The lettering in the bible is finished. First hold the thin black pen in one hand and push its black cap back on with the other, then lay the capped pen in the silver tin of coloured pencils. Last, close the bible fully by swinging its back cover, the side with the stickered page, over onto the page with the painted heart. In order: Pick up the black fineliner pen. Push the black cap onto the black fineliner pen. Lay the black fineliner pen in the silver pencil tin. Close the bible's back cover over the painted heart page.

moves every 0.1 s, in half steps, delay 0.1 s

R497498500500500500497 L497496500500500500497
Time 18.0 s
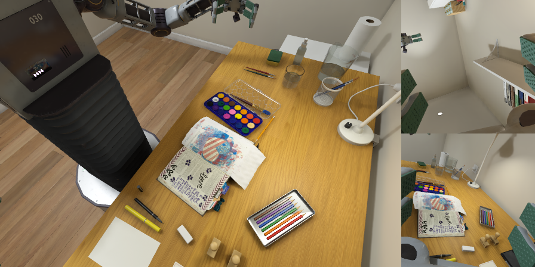C555 R412581267585507553553497415112e311641295 L525581423489507401599512490112e444621504

R504502504500504503500 L493498495502500496500
R518510511500508508490 L486498491502500490491
R533522516501516516500 L477498483504500480500
R549532518499522523493 L469498474506500473492
R557538513499526525500 L465500470506500471500
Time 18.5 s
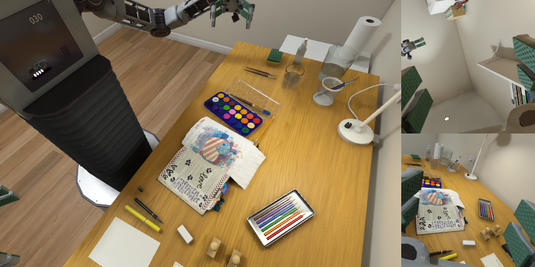C555 R417585269588514546546501411100e309640295 L522581421490510401599502490100e443622505

R564540502500528527493 L464500468507502469493
R567538494501530526500 L464498468507502469500
R570536491500530524493 L465498467507502469493
R568536495499532523500 L464500468507502469500
R568534501499532523494 L462500470507502469493
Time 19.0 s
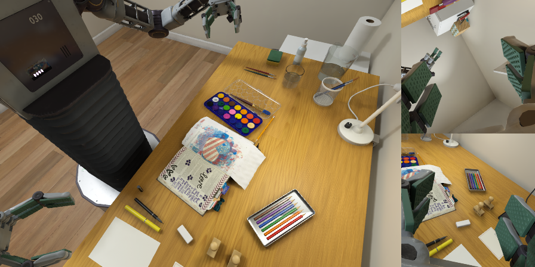C555 R435596269590536524522510403083e306634288 L513581412493519402596476488082e440623505

R563532511499532523500 L463498471507504469500
R556530517500534521495e546480464 L463498471507504469493
R548528527500534521500e555490475 L465498470507504469500
R539524535499534520495e565498482 L466500471509506471494
R530522543498534518500 L469498471509506471500
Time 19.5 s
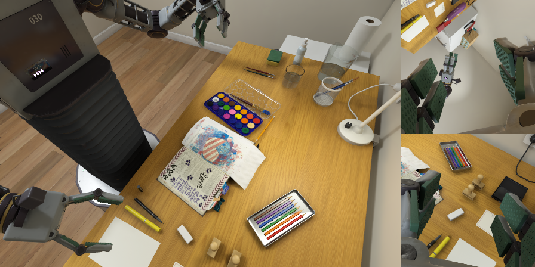C555 R450605273585552500494511401073e316628278 L505582404496527404587454484069e439624506

R520522546498534518495 L470498473509506471495
R510518550499536517500 L471498470509506471500
R500516551498536515495 L472496471510506469494
R490516555498534515500e565498501 L473496470510508469500
R479514554498534515500e559478485 L475496472509508471500
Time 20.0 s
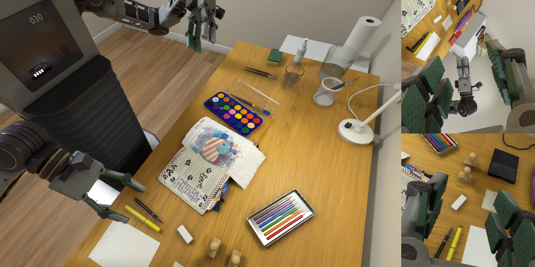C555 R454611286570566471459504409058e333630278 L498582395500538407569433473052e441621507

R473510545496532514500e549468477 L477498475507506475500
R475506533495524510500e539470478 L483496481507506481500
R483502517500514506500e525478486 L488496489505504488500
R491502508500506503497 L493498495502502493497
L496496498499500499500
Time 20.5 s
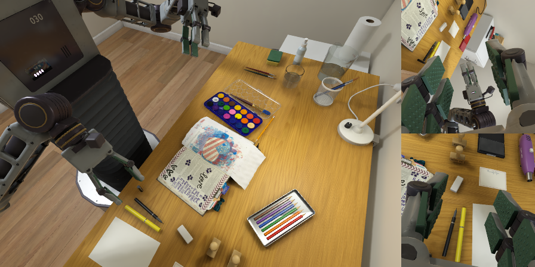C555 R449614294556570456440498420058e344624274 L494582390503543410554424465052e445618507

hold
hold
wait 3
R496496498 L496496501
L494494500
hold
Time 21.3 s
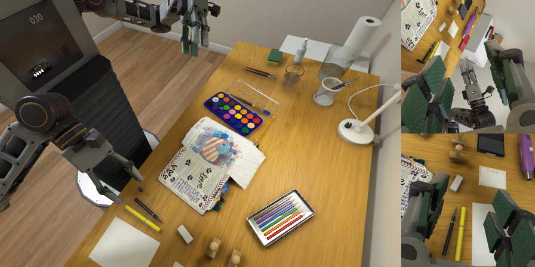C555 R449614294555570456440497420055e344624274 L494582390503542409554423466049e444618507

hold
hold
R497498500 L499498501
R497504500e503508500 L499506501e503508497
R497518500e503520500 L497518500e503522497
R497532500e503536500 L497532500e504536496
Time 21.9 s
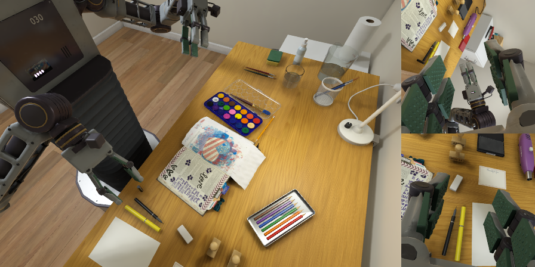C555 R449615294556570456440497420055e344624274 L494583390503542409554423466049e444619507

R497542500e501544501 L497542500e503544497
R497552500e499548501 L497552500e499550499
R499554501e497548503 L497552500e497550500
R497548500e499546501 L497546500e500546497
R497540500e501544501 L497540500e503542497
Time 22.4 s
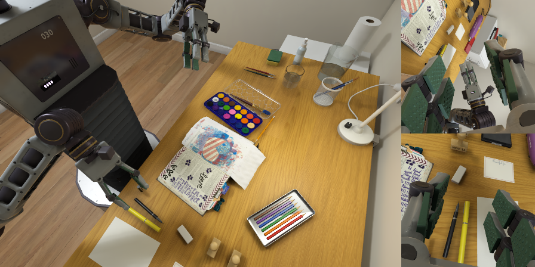C555 R449628294555570456440497420055e343635274 L494596390503542409554423466049e444630507

R497538500e503542500 L497538500e503542497
R499538501e504542502 L497538500e504540499
R497540500e503542500 L497540500e501540499
R497542500e501544501 L497542500e501542499
R497540500e503542500 L496538501e503542497
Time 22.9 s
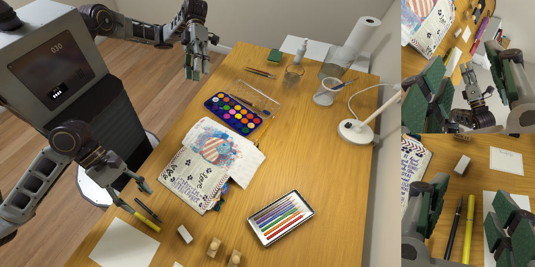C555 R449639294555570456440497420055e343646274 L494607390503542410554423466049e444641507

R497538500e506542500 L497536500e504542499
R497536500e506544500 L497536500e506542497
R499526499e511542501 L497528500e510536496
R500514500 L499514501e507522496
hold
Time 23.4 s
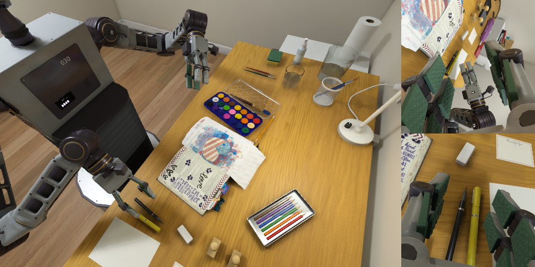C555 R449649294555570456440497420055e344658274 L494616390503542409554423466049e444652506

R497496500
hold
hold
R499500499500500500492 L497498500
R500508497e496496496
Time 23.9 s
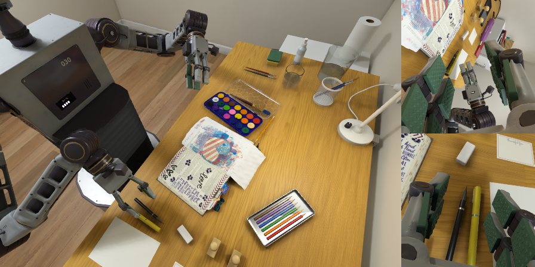C555 R449649294556570456440497420054e344659274 L494616390503542409554423466049e444653506

R502520496501500501478e488490489
R503536495e480482483
R505546493501500499481e474478480
R503546492e476476479
R502540493e483476481
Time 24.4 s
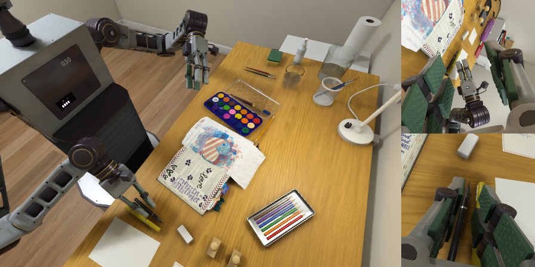C555 R450657293555571456439498421019e340655271 L494616390503542409554423466049e444653506

R500530497e488484489
R497524500
R497516500
R497512500
R499506501
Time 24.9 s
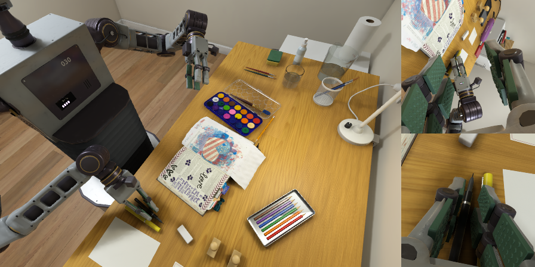C555 R451664292555571456439498420019e336652268 L494616390503542409554423466049e444653506

R499506501501500501500
hold
R499506501501500501481
hold
R497506500
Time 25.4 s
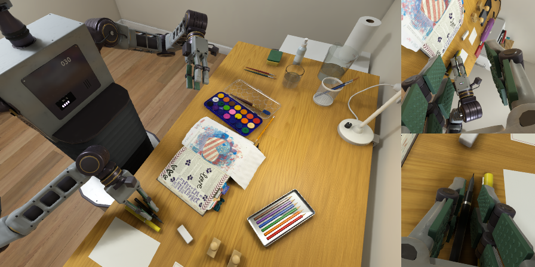C555 R451664292556571456440499420015e336652268 L494616390503542409554423466049e444653506

hold
hold
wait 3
R497494497 L498500489505502493500
R497484497 L496502477506506486500
R499466499e516480488 L494502463508508476500
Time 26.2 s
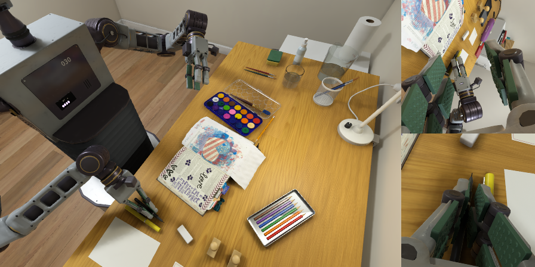C555 R451664292555571456439498420010e336652268 L494617389503543410553423465049e445653506

R501454501500498500500e518464478 L491504454512510468500
R507448496500494497500 L489506448513512467500
R515450490503488495500 L486506445513514467500
R522452483505484490500 L482506444513516467500
R528452480505480488500 L479504444513516467500
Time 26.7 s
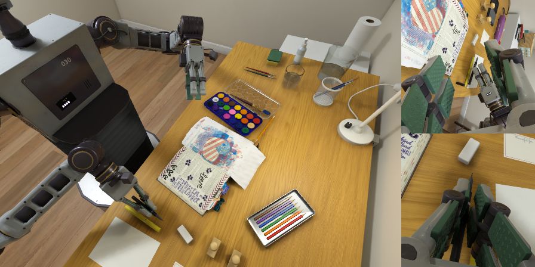C555 R453654291558570459443500418010e339646264 L492619377506552415528417452049e454647501

R528454478504476486500 L475504442515516468500
R524454479504476486500 L471504443515516468500
R520456480505476485500 L465504443515516468500
R518454481505476485500 L461506444515518468500
R511456482504476483500 L458506447516518470500
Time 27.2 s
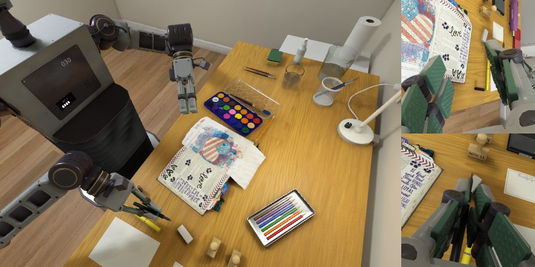C555 R460642286572564475460509409010e333640261 L486621362510561421497421439049e464644488

R505456485504476483500 L456506448516518473500
R499460487504476483500 L452506449516520473500e525492429
R495460491502476485500 L447508453516520473497e521492430
R489464494502478485500 L444508456516520473500
R485464498504478483500 L443508460516522473500
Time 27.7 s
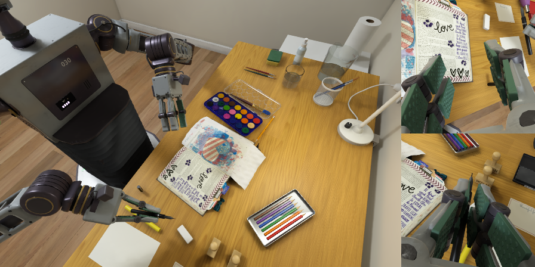C555 R462632282584554494482516403010e322634259 L475623348514569429467436431047e472641471

R482468500504478483500 L441508464517522474500
R479468503504478483500 L439510468518522476500
R477472504504478483500 L438510472518522476500
R477476504504478483500 L438512478518522476500
R479480500502478482500 L436512482518524476500
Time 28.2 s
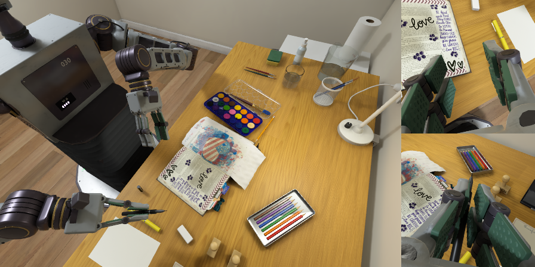C555 R457624282590541512504521402010e309624259 L459627337518576438441458431046e476635454

R482484498502480482500e468480507 L439512485518524478500e502482442
R485488495502482482500e480502507 L443512490518524481500e499484448
R486492494502482485500e490524509 L447510494517522483500e498482453
R486492491501482483500e495548512 L448512496518524481500e498478453
R485494492502480482500e503578519 L448514496518524481500e497480452
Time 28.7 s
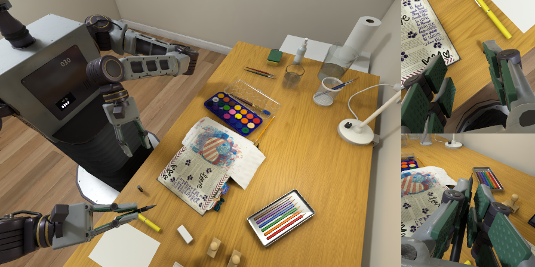C555 R453621281592526529524521405010e300619261 L444630333522582447421483441046e477630440

R482496489504480480500e510600526 L455526486516520485500
R482496489504480480500e518606532 L469538474512516489500
R481498490501482480500 L487558458507510493500
R479500492501482480500 L499572445
R482500492502484482500 L504568448
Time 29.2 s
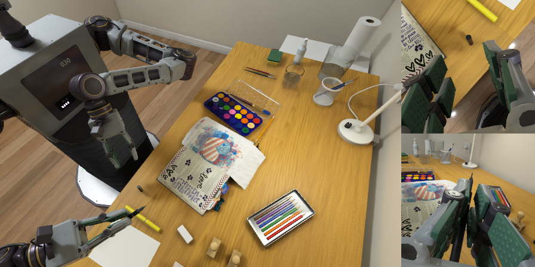C555 R448620277589509546544517412010e302641268 L435640327524586454411500453046e475627429

R486500494504486486500 L505554458
R492498500500492492500 L504530478
L502510493e495512497
hold
hold
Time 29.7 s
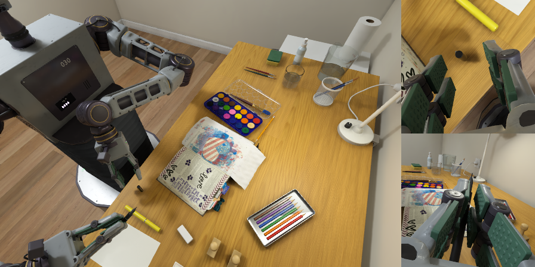C555 R445621275584499554553513417010e305652273 L436652317524586455411500454046e473631426

hold
hold
R500496503
R501496504 L501498504
hold
hold
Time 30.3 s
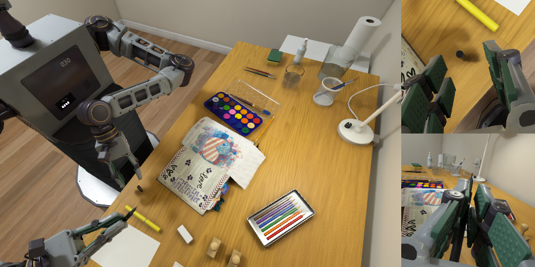C555 R445621275584499554553513416010e305652273 L436652318524586454411500453046e473632426

hold
L506500495500500500495
L512502487500500500488
L521506479
L526510475499498499496
L524516476
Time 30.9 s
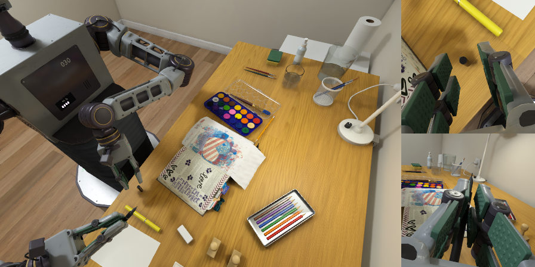C555 R445621275584499554553513416010e305652272 L439653315524586455411500454034e472631425

L515518481
L509520486
L505520490
L503516495
L502510496499500501497
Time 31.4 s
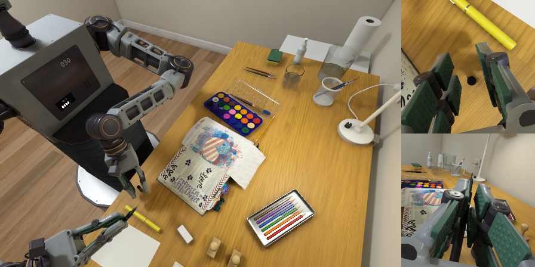C555 R445621275584499554553513416010e305652272 L443658310525586455412500453030e472632424

L501504499
hold
hold
L499496501500500500473
hold
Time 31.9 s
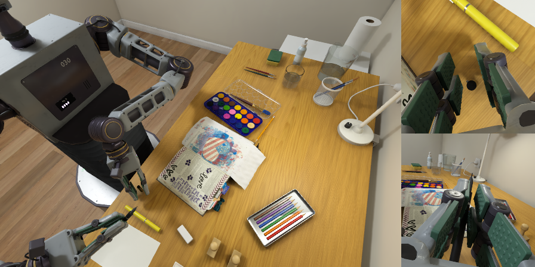C555 R445621275584499554553513416010e305652272 L443660309524585454412500453027e471633424

hold
hold
hold
hold
L500480503e497500494
L501458501e500490492
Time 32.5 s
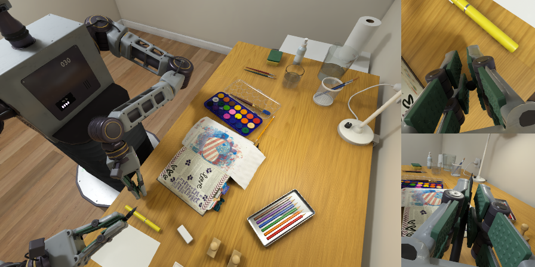C555 R445621275584499554553513416010e305652272 L443660309524586454412500453010e471633424

L509434495497498505500e502482490
L522418486492496512500e503480492
L535408477487494522500
R500496503 L543408470486492526500
L547406466486492529500
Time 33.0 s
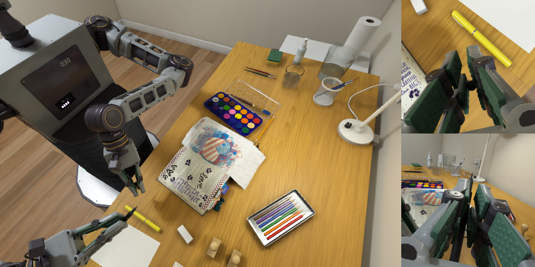C555 R445621275584499554553513416010e305652273 L446646306520585452413493451010e472629422

L547406466485492532500
L547410469484492533500e495490483
L548412470485492532500e493488477
L550416469487492533500e492482473
L550418469487492533500e492474470
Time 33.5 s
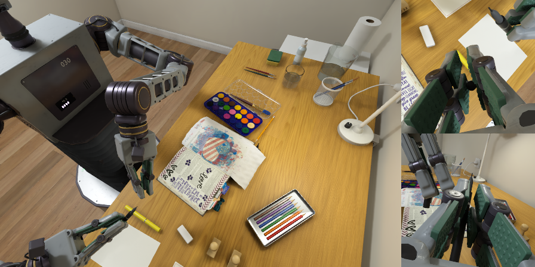C555 R446621275584499554553513416010e305652272 L460621297498581441425460448010e472624418

L551424470488494535500e489476470
L548430473490494533500e488472465
L537444478491494529500
L522462480494494524500
L502488485
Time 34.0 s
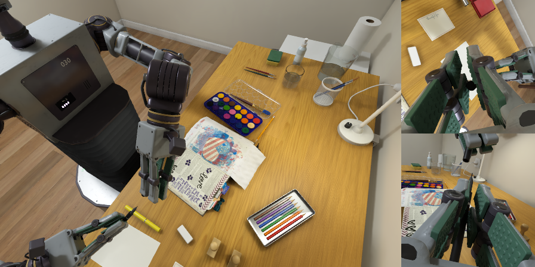C555 R446621275584499554553513416010e305652272 L472603289478571434443435449010e469617410

L484510488498500504500
L478518493499500501500
L483516496
L492508500
hold
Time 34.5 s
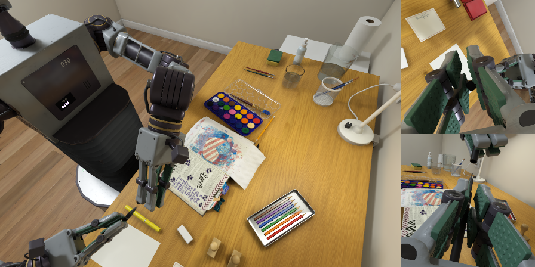C555 R446621275584499554553513416010e305652272 L470605285474569432448431449010e468619408

hold
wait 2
L497502503
L496506501497498500500
L492514500496498501500
L489516497496498501500
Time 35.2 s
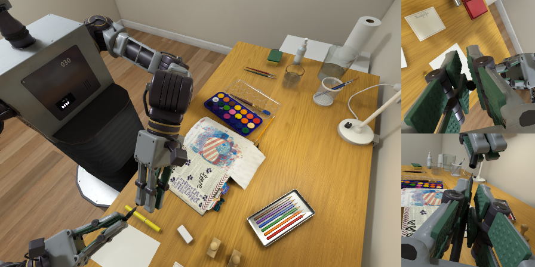C555 R446621275584499554553513416010e305652272 L470606285475569432448431450010e468620409

L486516496
L482514495
L482514495
L482514495
L486512496
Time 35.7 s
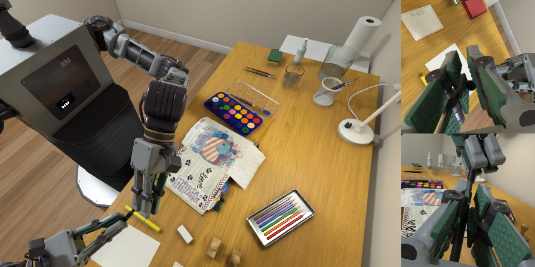C555 R446621275584499554553513416010e305652272 L467610283475567430449430450010e467624409

L487510498
L489506499
L489506499
R500494503500500500500 L487508498
R501494504 L489508497
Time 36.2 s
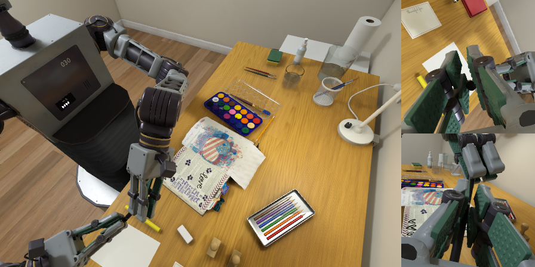C555 R445621275584500554553513417010e305652272 L464614282475567430449430450010e466625409

L490506498
hold
hold
L496500501
L498496504
L503492506
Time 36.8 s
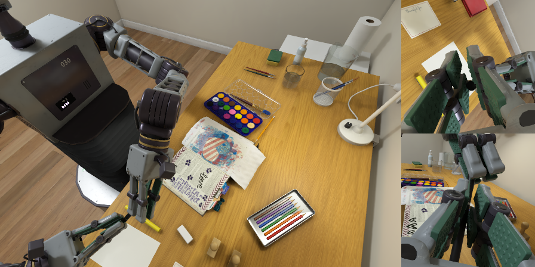C555 R445621275584500554554513417010e305651272 L463614282475567430449430450010e466625409

L504490504
L504492504
hold
hold
R499494501 L501492504
R499486501e504490499 L501484504e495494494
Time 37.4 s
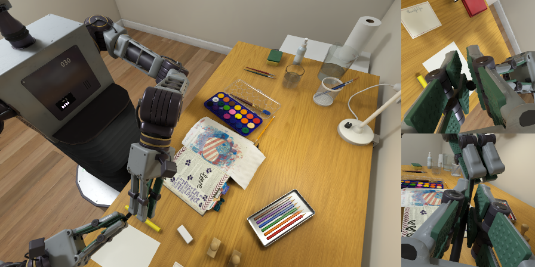C555 R446621276584499554553513417010e305652272 L464613282475567431449430450010e467625409

R497474503e504478499 L501472504e495480494
R497462503e503466500 L498458504e497464497
R497452503e504458499 L498450504e499454496
R497444503e504452496 L500442503e499448496
R499448501e504452496 L500446503e499452496
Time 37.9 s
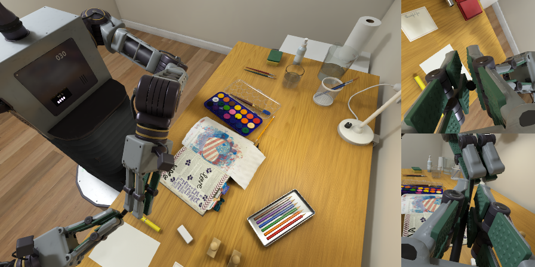C555 R446613276584499554553513417010e305645272 L464606282475567430449430450010e466619408

R497456503e504456499 L501452504e497456497
R497454503e504458499 L501452504e499456499
R497456503e504458499 L501452504e499456499
R497458503e504458499 L500454506e499458499
R497456503e504458499 L500454503e499456499
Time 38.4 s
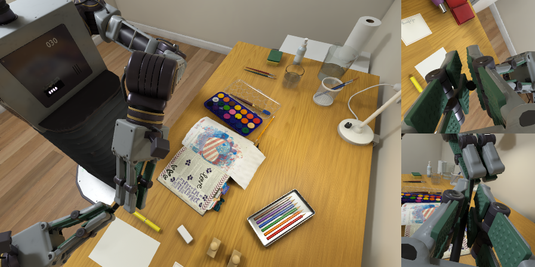C555 R446600276584499554553513417010e305633272 L464593282475567431449430450010e466607408

R497458503e504458499 L500454503e499456499
R497458503e504458499 L501456504e497458497
R497458503e504458499 L500454506e499458499
R497456503e504458499 L500454506e499458499
R497456503e504458499 L501454504e497458497
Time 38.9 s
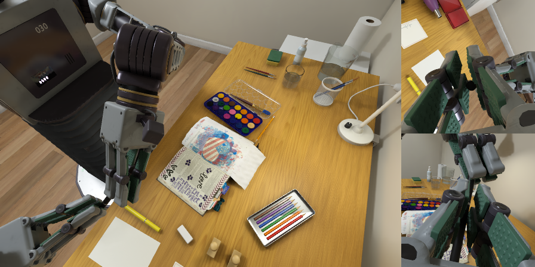C555 R446589276584499554554513417010e305622272 L464582282475567430449430450010e466596408

R497454503e504456499 L501452504e499454496
R497456503e504458499 L501452504e499454499
R497458503e504458499 L498454504e499456499
R497462503e504460502 L501460504e499460499
R497472503e503466503 L501468504e497468500
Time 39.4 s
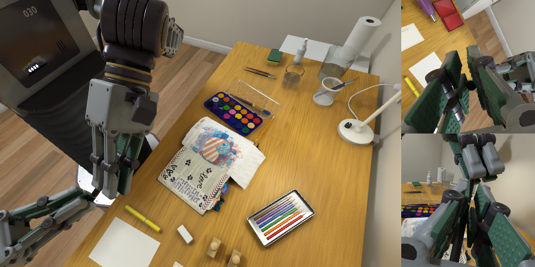C555 R446578275584499554553513417010e305611272 L464571282475567431449430450010e466585408

R497484503 L501482504e499480499
Le499494499
hold
hold
hold
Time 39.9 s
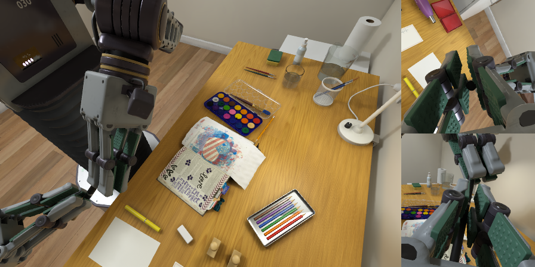C555 R446576275584499554553514417010e305607273 L464568282475567431449430450010e466580409

L500492506499500501522
hold
hold
hold
hold
hold
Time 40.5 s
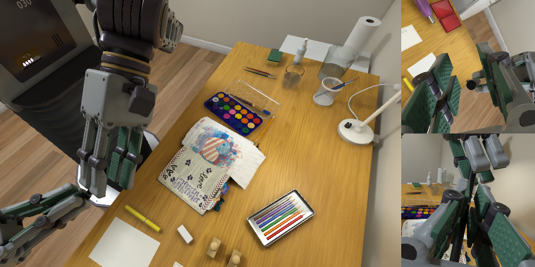C555 R445576275584499554553514417010e305607272 L464568282474567430450429451032e466581409

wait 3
L497496505
hold
L498496504
hold
R500496503
R497502500 L501490510
R491510492 L505482517500500500503
